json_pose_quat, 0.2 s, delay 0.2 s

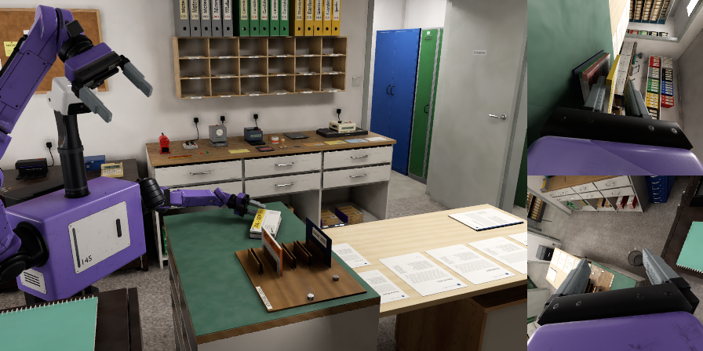R 419 -128 676, 73 13 -67, -19 -90 -38, 94. L 183 831 54, 94 24 -23, 25 -4 97, 36. Base. Camera 1065 -738 782, -46 84 -30, 88 48 -1
{"right": {"position": [0.419, -0.128, 0.676], "rotation": [0.143, -0.899, 0.165, -0.379], "gripper": 0.094}, "left": {"position": [0.183, 0.831, 0.054], "rotation": [0.353, 0.513, 0.594, 0.508], "gripper": 0.036}, "base": [0.000, 0.000, 0.000]}

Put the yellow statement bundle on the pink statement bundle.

{"left": {"position": [0.139, 0.819, 0.063], "rotation": [0.299, 0.556, 0.646, 0.429]}}
